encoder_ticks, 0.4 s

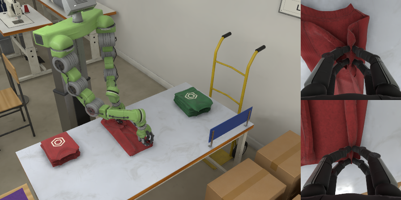R joints -6 19 10 73 154 117 77, 580 -89 27, 10 24 -97, 30 92 26, 0, tips 19 -5 146, 18 10 148, -18 9 147, -18 -7 146. L joints -49 -32 57 79 114 141 52, 310 6 38, 8 20 -98, 49 85 21, 0, tips 19 8 147, 18 -8 147, -18 -9 147, -18 7 148. Torso joints 740. Base. Camera 1323 -1280 1322, -43 70 -57, 86 51 -1
1981,2269,2167,2876,3798,3383,2919,0,19,-5,146,18,10,148,-18,9,147,-18,-7,146,1490,1683,2696,2948,3346,3649,2635,0,19,8,147,18,-8,147,-18,-9,147,-18,7,148,740,0,0,2048

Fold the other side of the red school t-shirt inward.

1989,2257,2171,2889,3795,3386,2909,0,18,26,125,18,-36,113,-18,-35,113,-18,35,114,1470,1683,2702,2945,3342,3654,2625,0,19,-26,125,18,37,112,-18,35,114,-18,-38,112,740,0,0,2048
